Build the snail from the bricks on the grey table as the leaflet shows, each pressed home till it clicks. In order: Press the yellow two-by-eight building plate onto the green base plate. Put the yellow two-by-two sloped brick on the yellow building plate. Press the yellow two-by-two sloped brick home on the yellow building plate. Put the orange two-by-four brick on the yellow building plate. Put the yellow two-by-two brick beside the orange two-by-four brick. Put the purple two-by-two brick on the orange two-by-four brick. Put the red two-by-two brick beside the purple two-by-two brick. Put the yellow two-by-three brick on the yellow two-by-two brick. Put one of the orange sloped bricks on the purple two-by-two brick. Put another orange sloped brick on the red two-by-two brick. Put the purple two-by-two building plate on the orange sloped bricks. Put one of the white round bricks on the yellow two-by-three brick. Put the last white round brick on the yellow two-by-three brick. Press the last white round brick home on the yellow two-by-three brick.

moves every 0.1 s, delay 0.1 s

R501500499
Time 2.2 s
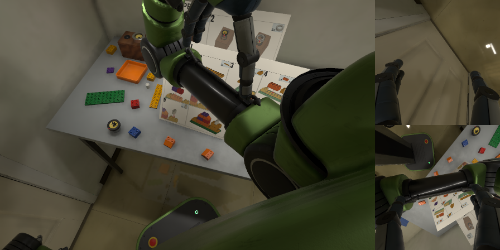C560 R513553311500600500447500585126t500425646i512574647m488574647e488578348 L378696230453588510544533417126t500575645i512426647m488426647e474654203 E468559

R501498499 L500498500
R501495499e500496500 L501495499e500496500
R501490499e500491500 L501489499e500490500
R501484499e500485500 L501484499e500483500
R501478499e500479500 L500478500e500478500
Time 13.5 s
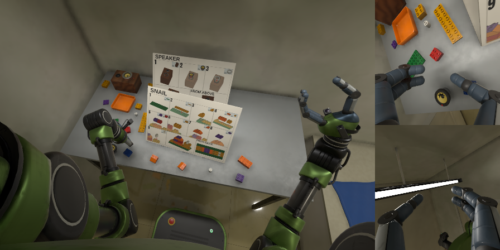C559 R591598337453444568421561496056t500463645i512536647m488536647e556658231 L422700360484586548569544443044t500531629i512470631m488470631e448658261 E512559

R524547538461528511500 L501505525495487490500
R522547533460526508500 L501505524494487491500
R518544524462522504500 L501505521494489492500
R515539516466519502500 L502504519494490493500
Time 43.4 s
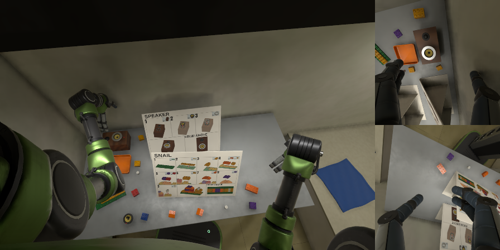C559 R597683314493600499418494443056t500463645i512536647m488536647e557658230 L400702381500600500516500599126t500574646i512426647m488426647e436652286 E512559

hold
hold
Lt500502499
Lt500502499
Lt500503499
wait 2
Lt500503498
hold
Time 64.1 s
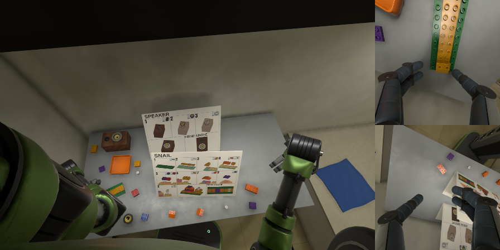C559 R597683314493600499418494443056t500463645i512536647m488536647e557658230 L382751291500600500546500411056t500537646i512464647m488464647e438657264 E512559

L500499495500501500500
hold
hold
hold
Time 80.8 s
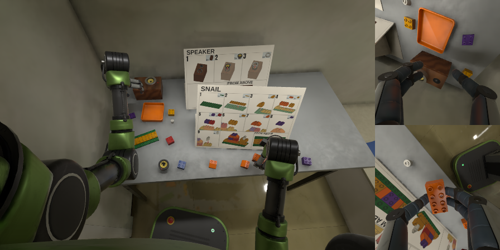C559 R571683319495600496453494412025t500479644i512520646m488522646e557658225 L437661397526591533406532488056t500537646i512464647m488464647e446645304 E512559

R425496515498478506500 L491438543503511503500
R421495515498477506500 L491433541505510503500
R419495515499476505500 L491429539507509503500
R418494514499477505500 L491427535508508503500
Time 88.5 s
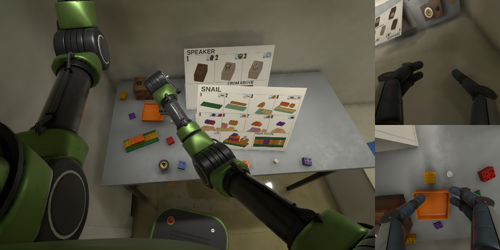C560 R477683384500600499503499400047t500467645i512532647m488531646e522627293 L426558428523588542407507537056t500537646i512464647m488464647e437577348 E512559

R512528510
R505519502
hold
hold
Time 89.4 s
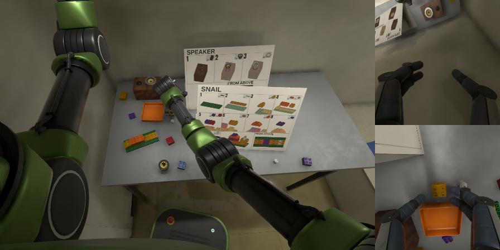C560 R480692387500600500501500400045t500468645i512531646m488531646e523626295 L426558428523588542407507537056t500537646i512464647m488464647e437577348 E512559

R503521497t500503500i500497500m500498500
R502519498t500510498i500492499m500492499
R501513498t500497501i500502501m500501501
hold
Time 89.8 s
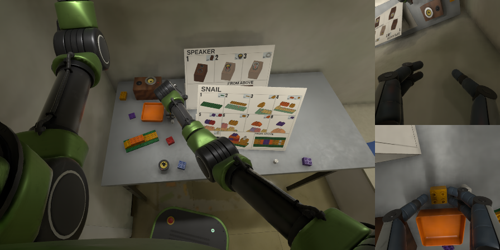C560 R480697387500600500501500400033t500475644i512525646m488526646e523625295 L426558428523588542407507537056t500537646i512464647m488464647e437577348 E512559

hold
hold
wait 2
Rt500504500i500495500m500495500
R501499499
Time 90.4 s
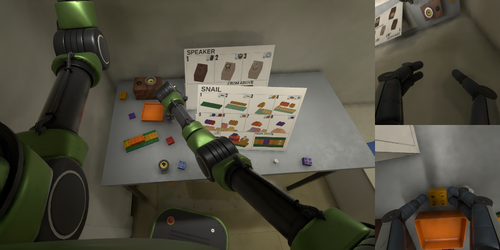C560 R480698387500600500501500400038t500472645i512527647m488527647e523625295 L426558428523588542407507537056t500537646i512464647m488464647e437577348 E512559

Rt500504500i500495500m500495500
Rt500504500i500495500m500495500
Rt500504500i500495500m500495500
Rt500504500i500495500m500495500
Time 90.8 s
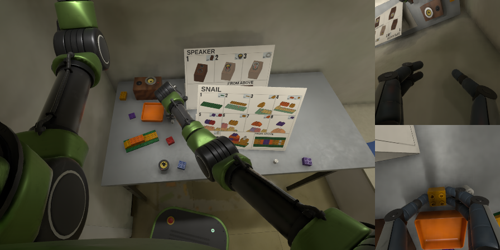C560 R480698387500600500501500400029t500476646i512522647m488522647e523625295 L426558428523588542407507537056t500537646i512464647m488464647e437577348 E512559

Rt500501500i500499500m500499500
Rt500513496i500490497m500490497
Rt500525489i500481492m500481492
Rt500533482i500474488m500473488
Rt500531484
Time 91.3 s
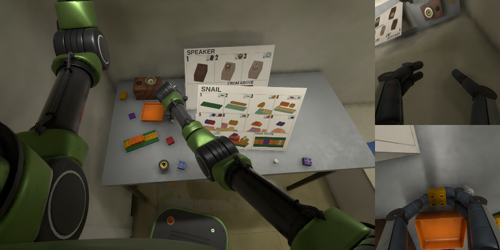C560 R480698387500600500501500400025t500479644i512521646m488521646e523625295 L426558428523588542407507537056t500537646i512464647m488464647e437577348 E512559

Ri500473488m500473488
hold
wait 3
R501485498
R499471496500499500500
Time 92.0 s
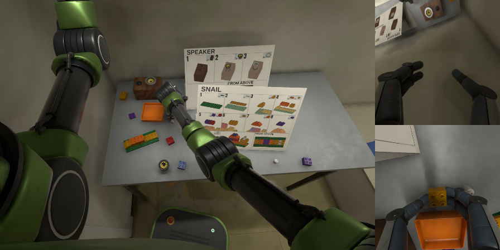C560 R480697387500600500501500400025t500479644i512521646m488521646e523625295 L426558428523588542407507537056t500537646i512464647m488464647e437577348 E512559

R491458484499496499500
R482456469498491498500
R469462452497485497500
R460471439496481498500
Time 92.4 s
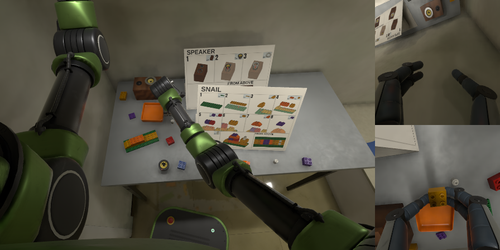C560 R474683377502600498511498401025t500479644i512521646m488521646e522630289 L426558428523588541407507537056t500537646i512464647m488464647e437577348 E512559

R454483431496478499500
R453494429497477500500
R461511440498480501500
R472525455498484501500
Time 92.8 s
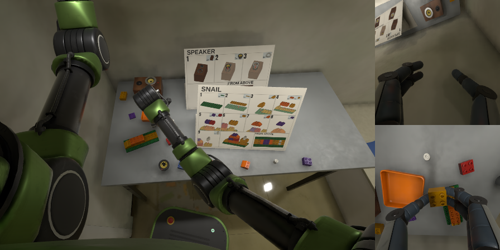C559 R461681359503600497532496405025t500479644i512521646m488521646e520637278 L426558428523588541407507537056t500537646i512464647m488464647e437577348 E512559

R485532473
R493530486
R498520494
R500510498500499501500
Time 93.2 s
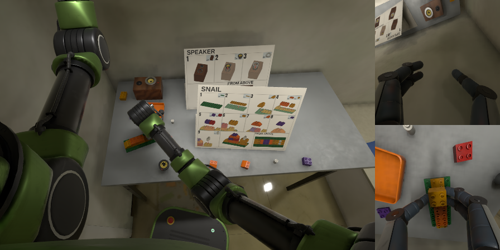C560 R457691352503600495539495408025t500479644i512521646m488521646e521640274 L426558428523588541407507537056t500537646i512464647m488464647e437577348 E512559

hold
hold
hold
hold
R500502497500501500500
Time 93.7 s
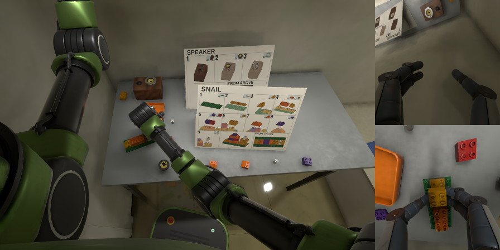C559 R457692352502600495540495408025t500479644i512521646m488521646e521640274 L426558428523588542407507537056t500537646i512464647m488464647e437577348 E512559

R499504496500502500500
R499505496
R500504497
R501503498
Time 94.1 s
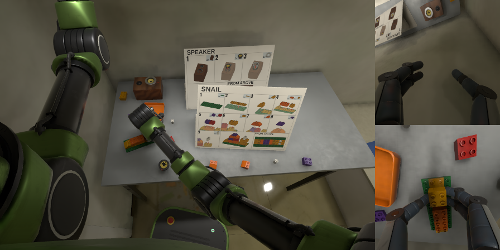C559 R457693351502600495538495408025t500479644i512521646m488521646e521640274 L426558428523588542407507537056t500537646i512464647m488464647e437577348 E512559

hold
R501502499t500529486i500472487
R501502499
R501503499
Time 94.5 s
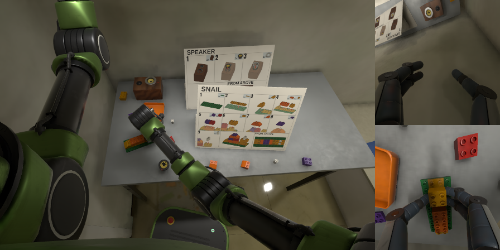C559 R457694351502600495538495408025t500479644i512521646m488521646e521640274 L426558428523588542407507537056t500537646i512464647m488464647e437577348 E512559

R501505499
R501507499
R501508499
R501509499
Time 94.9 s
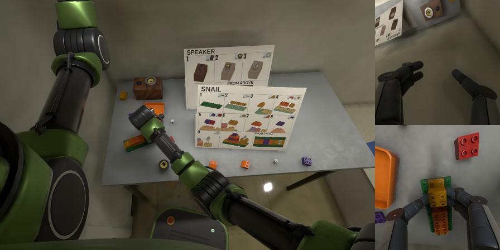C559 R456695352502600495538495408025t500479644i512521646m488521646e521640274 L426558428523588542407507537056t500537646i512464647m488464647e437577348 E512559

R501509499
hold
Rt500528487m500471488
hold
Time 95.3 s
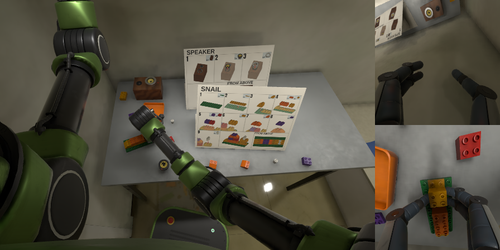C559 R456695352502600496538495408025t500480643i512522646m488522646e520640275 L425558429523588542407507537056t500537646i512464647m488464647e436577348 E512559

Rt500530485i500473489m500473489
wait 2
R501504498t500516494i500485496m500485496
R501499498t500499500i500499500m500499500
R501497498t500498500i500501500m500501500
R501494498t500497500i500502500m500502500
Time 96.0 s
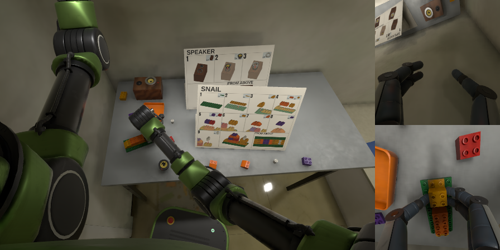C559 R457695351502600495538494408029t500477644i512523647m488524647e521640274 L426558428523588541407507537056t500537646i512464647m488464647e437577348 E512559

R502482498t500497500i500503500m500503500
R506470497500501500500t500492501i500509500m500509500
R520461491499504498500t500487501i500512500m500512500
R537460484497507496500t500489502
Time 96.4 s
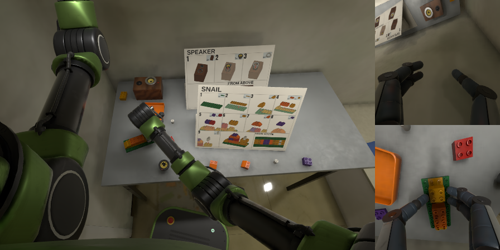C559 R460686350503600495536494407048t500468645i512532647m488532647e522641273 L426558428523588542407507537056t500537646i512464647m488464647e437577348 E512559

R554465477496511494500
R567471471495513493500m500502500
R574477469495516493500t500499500
R579480468496518493500
